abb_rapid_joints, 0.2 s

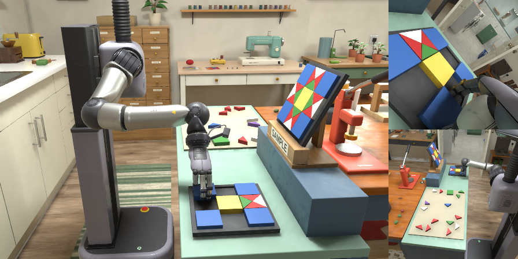R joints 141 115 44 98 -145 -88 79, 320 -596 827, 0 0 -100, 0 -100 0, 53, tips 12 2 105, 20 68 105, 5 68 105, -8 36 47. Torso joints 701. Base. Camera 251 -1303 1269, 6 93 -36, 100 -6 0
MoveAbsJ [141.4,114.9,43.9,97.7,-145.5,-87.9,79.2], vmax, fine, tool0;
g_MoveTo 52.8;
Set_thumb [12.4,2.4,104.6];
Set_index [20.1,67.7,105.2];
Set_middle [5.3,68.0,104.9];
Set_ring [-8.4,35.7,47.3];
Set_torso [701.3];
Set_base [0.0,0.0,0.0];

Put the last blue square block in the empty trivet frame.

MoveAbsJ [141.5,114.7,44.0,97.6,-145.3,-88.0,79.0], vmax, fine, tool0;
g_MoveTo 39.1;
Set_thumb [12.4,3.4,104.6];
Set_ring [-8.3,35.8,47.3];
